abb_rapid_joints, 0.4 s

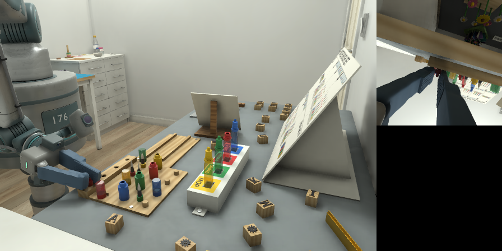R joints 45 67 128 -43 -85 -11, 504 -233 36, 96 0 -27, 0 100 0, 12. Torso joints 250. Base. Camera 915 -613 336, -40 85 -34, 91 42 -2
MoveAbsJ [44.9,67.2,128.0,-43.2,-85.1,-10.8], vmax, fine, tool0;
g_MoveTo 11.7;
Set_torso [250.4];
Set_base [0.0,0.0,0.0];

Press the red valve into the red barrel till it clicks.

MoveAbsJ [44.9,65.0,129.5,-43.2,-84.6,-10.3], vmax, fine, tool0;
g_MoveTo 7.4;
Set_base [0.2,-0.2,0.0];
